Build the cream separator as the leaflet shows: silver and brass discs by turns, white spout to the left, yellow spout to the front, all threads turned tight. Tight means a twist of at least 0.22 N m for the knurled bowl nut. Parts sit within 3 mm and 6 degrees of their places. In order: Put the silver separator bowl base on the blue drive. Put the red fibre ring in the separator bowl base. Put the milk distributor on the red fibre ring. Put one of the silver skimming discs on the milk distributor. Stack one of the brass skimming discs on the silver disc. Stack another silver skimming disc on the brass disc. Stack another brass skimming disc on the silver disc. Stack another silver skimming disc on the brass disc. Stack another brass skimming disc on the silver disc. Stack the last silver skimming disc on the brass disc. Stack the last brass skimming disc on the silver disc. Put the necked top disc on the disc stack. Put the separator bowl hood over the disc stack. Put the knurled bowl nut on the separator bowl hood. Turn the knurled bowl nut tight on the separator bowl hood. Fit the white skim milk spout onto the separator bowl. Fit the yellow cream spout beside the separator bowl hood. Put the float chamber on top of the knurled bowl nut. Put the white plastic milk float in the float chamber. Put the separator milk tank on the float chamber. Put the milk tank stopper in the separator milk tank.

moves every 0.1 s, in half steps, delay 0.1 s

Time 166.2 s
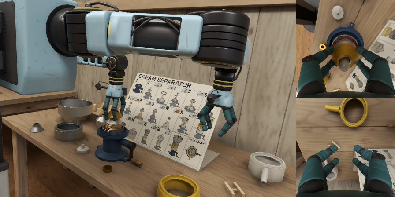C513 R564563422500600500422499562037t519474632i519527631m481526631r481475631e534496352 L473575474500600500526500597053t519534631i519465631m481465631r481535631e404517509

Li501517497m501517497r501484497
Li501517497m501517497r501484497
Li501517497m501517497r501484497
Li501517497m501517497r501484497
Li501517497m501517497r501484497
Li501517497m501517497r501484497
Li501517497m501517497r501484497
Li502517497m502517497r502484497
Li502517497m502517497r502484497
Li502517497m502517497r502484497
L496498499i502517497m502517497r502484497
Li502517497m502517497r502484497
Li502517497m502517497r502484497
Li502517497m502517497r502484497
Li502517497m502517497r502484497
Li502517497m502517497r502484497
Li502517497m502517497r502484497
Li502517497m502517497r502484497
L498500498i502517497m502517497r502484497
L498504498i502517497m502517497r502484497
L498510498i502517497m502517497r502484497
L496512497i502517497m502517497r502484497
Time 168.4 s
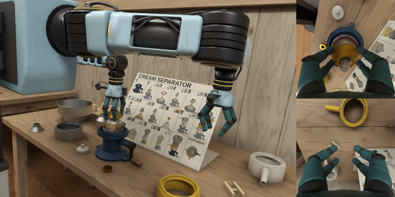C513 R564563422500600500422499562037t519474632i519527631m481526631r481475631e534496352 L473576474500600500526500597053t519534631i519465631m481465631r481535631e404518509

Li502517497m502517497r502484497
Lt499490498i502517497m502517497r502484497
Li502517497m502517497r502484497
Li502517497m502517497r502484497
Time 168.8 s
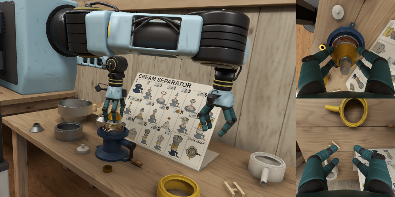C513 R564563422500600500422499562037t519474632i519527631m481526631r481475631e534496352 L473577474500600500526500597053t519534631i519465631m481465631r481535631e404518508

Li502517497m502517497r502484497
L498500502i502517497m502517497r502484497
L498510502i502517497m502517497r502484497
L496518499i502517497m502517497r502484497
L496520499i502517497m502517497r502484497
L496516499i502517497m502517497r502484497
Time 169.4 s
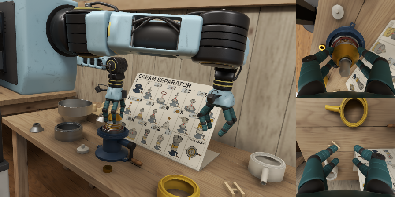C513 R564563422500600500422499562037t519474632i519527631m481526631r481475631e534496352 L473579474500600500526500597053t519534630i519465631m481465631r481535631e404519508

Li502517497m502517497r502484497
L498504500i502517497m502517497r502484497
Li502517497m502517497r502484497
Li502517497m502517497r502484497
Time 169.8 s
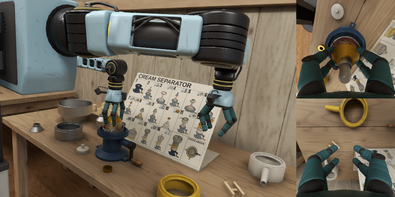C513 R564563422500600500422499562037t519474632i519527631m481526631r481475631e534496352 L473581474500600500526500597053t519534630i519465631m481465631r481535631e404520508

Li502517497m502517497r502484497
Li502517497m502517497r502484497
Lt500495500i501508499m501509499r501492499
L496498499t500501500i500501500m500501500r500500501
Lt500502500i500498500m500498500r500502500
Lt500504500i500496500m500496500r500504500
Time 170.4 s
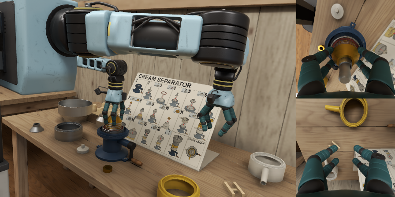C513 R564563422500600500422499562037t519474632i519527631m481526631r481475631e534496352 L473581474500600500526500597054t519535631i519465631m481464631r481535631e404520508

L498486500t500505500i500494500m500494500r500505500
L498466500t500505500i500494500m500494500r500505500
L498440500t500503500i500497500m500497500r500503500
L498414500t500501500r500501500
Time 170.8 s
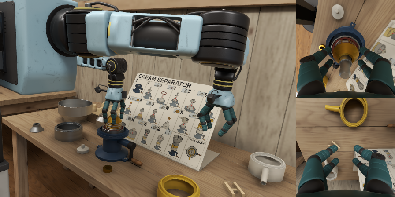C513 R564563422500600500422499562037t519474632i519527631m481526631r481475631e534496352 L473578474500600500526500597066t519541631i519459631m481459631r481541631e404519508

L485402504m500501500
L463406515
L455428518500502500500
L465456515
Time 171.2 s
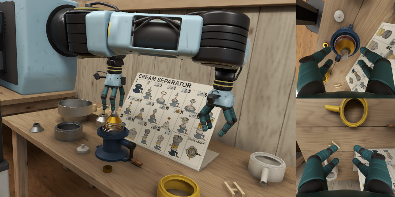C513 R564563422499600500422499562037t519474632i519527631m481526631r481475631e534496352 L470563475501600500526500597067t519541631i519458631m481459631r481541631e403513511

L481480507
hold
L498498500500500502500
hold
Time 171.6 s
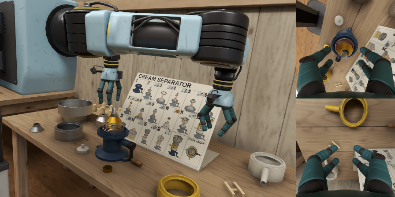C513 R564563422500600500422499562037t519474632i519527631m481526631r481475631e534496352 L467559477501600500527500596067t519541631i519458631m481459631r481541631e399511512

hold
L446510522500502500500t500493500i500506500m500506500r500494500
L399522544500504500500t500487500i500512500m500512500r500488500
L360534562500506500500i500512500m500512500
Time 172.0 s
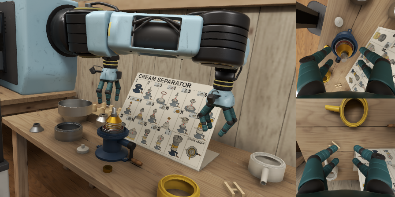C513 R564563422499600500422499562037t519474632i519527631m481526631r481475631e534496352 L464560478500600500527500596061t519538631i519461631m481461631r481539631e398511513

L347542567t500488500i500512500m500512500r500488500
L345548566500506502500t500496500i500505500m500505500r500495500
L345554564500506502500t500496500i500506499m500507499r500493499
L347558565500506502500t500496500i500505500m500505500r500495500
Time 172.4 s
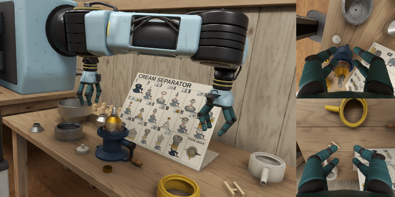C513 R563563422500600500422499562037t519474632i519527631m481526631r481475631e534496352 L440567489501600500530500595038t519526631i519472631m481473631r481528631e371512516

L347558565500506502500i500505500m500505500r500495500
L347558565502506502500t500499500i500501500m500502500r500498500
L349560565502506502500t500495499i500508498m500508498r500492498
L349562565502506502500t500501500i500501500m500501500r500499500
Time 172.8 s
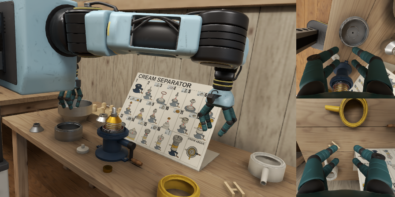C513 R564563422499600500422499562037t519474632i519527631m481526631r481475631e534496352 L416577500501600499533500594030t519523631i519476631m481477631r481523631e343508508

L351564565502506502500t500497500i500506499m500506499r500494499
L351566563502506502500t500501501i500498501m500497501r500502501
L355570564502506500500
L360574560502506500500
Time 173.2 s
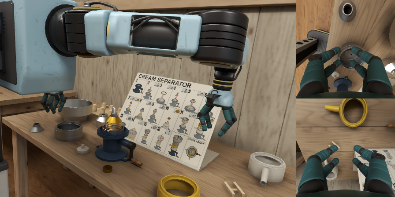C513 R564563422500600500422499562037t519474632i519527631m481526631r481475631e534496352 L395586509500600499536501593024t519521631i519480630m481481630r481519630e326500495

L370574558502506500500
L394572545
L422564533
L453546519502502500500
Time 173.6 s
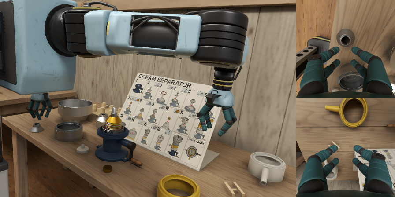C513 R563563422500600500422499562037t519474632i519527631m481526631r481475631e534496352 L372600519500600499539501592028t519522631i519478631m481478631r481521631e322496490

L477528507
hold
hold
hold
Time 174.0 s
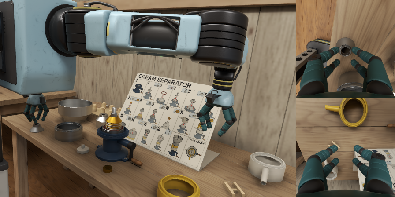C513 R563563422500600500422500562037t519474632i519527631m481526631r481475631e534496352 L368605521500600500540500592028t519522631i519478631m481478631r481521631e322497490

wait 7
L500500498
hold
hold
hold
L496508501
L494520501
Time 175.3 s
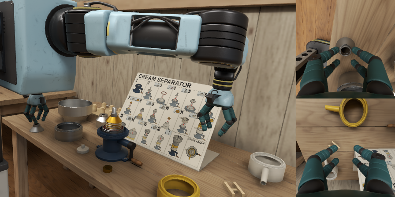C513 R564563422500600500422500562037t519474632i519527631m481526631r481475631e534496352 L368605521500600500540500592028t519522631i519478631m481478631r481521631e322497490

L494532501
L496536499
L498530500
L498520500
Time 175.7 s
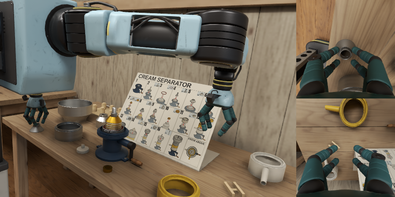C513 R563563422500600500422500562037t519474632i519527631m481526631r481475631e534496352 L368609521500600500540500592028t519522631i519478631m481478631r481521631e324499492

hold
hold
hold
hold
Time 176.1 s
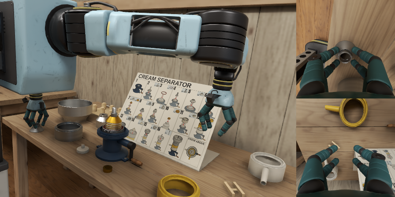C513 R563563422500600500422500562037t519474632i519527631m481526631r481475631e534496352 L368612522500600500540500592028t519522631i519478631m481478631r481521631e324500493

Lt500494500i500505500m500505500r500495500
L500498498500498500500
Li500505500m500505500r500494500
Lt500494500i500505500m500505500r500494500
L498500500t500494500i500505500m500505500r500495500
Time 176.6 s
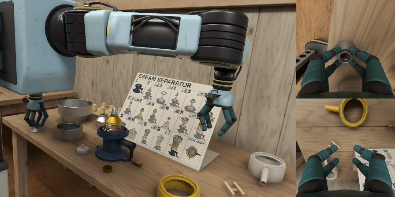C513 R564563422500600500422500562037t519474632i519527631m481526631r481475631e534496352 L368612522500600500539500592017t519516631i519482631m481482631r481517631e324500493

Lt500494500i500505500m500505500r500494500
Lt500500499i500505500m500501500
L498498498t500495498i500506498m500507498r500494498
L498482498t500489495i500515493m500517493r500485493
L503462496500502500500t500484492i500523488m500524488r500477487
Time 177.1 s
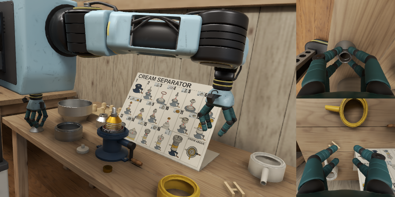C513 R564563422500600500422499562037t519474632i519527631m481526631r481475631e534496352 L368611522500600500539500592011t519513631i519485632m481484632r481513632e324500493

Re502500502 L520434491t499485493i500523488m500525487r500476487e481480477
L539414481t499487494i500521490m500522489r500478489
L569404468t499489495i500520490
L593400455i500521489m500522489r500478488
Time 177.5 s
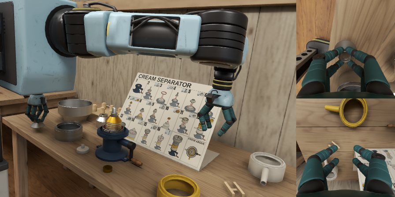C513 R563563422500600500422500562037t519474632i519527631m481526631r481475631e534496352 L370603521500600500540500592003t520507629i519488630m481488631r481511631e322497490

L613404446
L624410441
L630418438
L635424437
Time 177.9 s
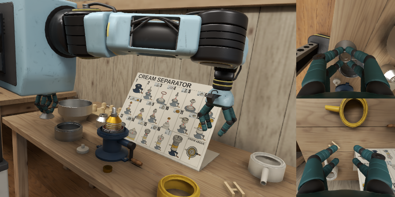C513 R563563422500600500422500562037t519474632i519527631m481526631r481475631e534496352 L384589514500600500540500592002t520507629i519488630m481488631r481511631e323497491

L637428435e586542579
L639430435
L639432435
L639436435
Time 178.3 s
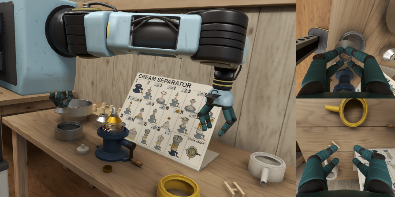C513 R564563422500600500422500562037t519474632i519527631m481526631r481475631e534496352 L409575503500600500540500592002t520507629i519488630m481489630r481511630e334504502

L639438433
L639438433
L641440432e675510535
L641442432e675498519
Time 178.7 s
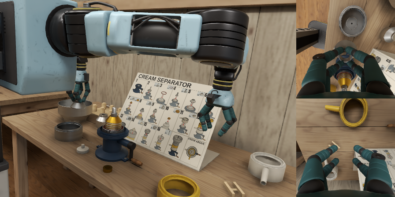C513 R564563422500600500422500562037t519474632i519527631m481526631r481475631e534496352 L432565493499600500540500592002t520507629i519488630m481490630r481511630e359509514

L641446432
L641452432
L637466433
L624486439
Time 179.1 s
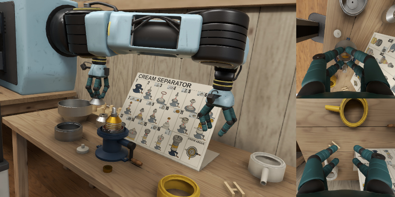C513 R564563422500600500422500562037t519474632i519527631m481526631r481475631e534496352 L456556482499600500540500592002t520507629i519488630m481490630r481511630e387509516

L587522456
L548554475
L518572490
L502574498
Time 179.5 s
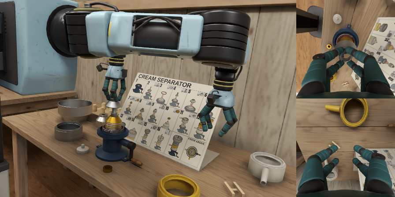C513 R564563422500600500422499562037t519474632i519527631m481526631r481475631e534496352 L472556475499600500540501592002t520507629i519488630m481490630r481511630e405509510

L498556502
L498536502
hold
hold
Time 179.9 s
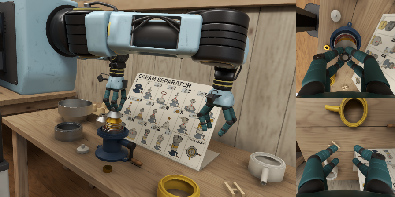C513 R564563422500600500422499562037t519474632i519527631m481526631r481475631e534496352 L473568474500600500540500592002t520507629i519488630m481490630r481511630e405514509

hold
hold
hold
hold
hold
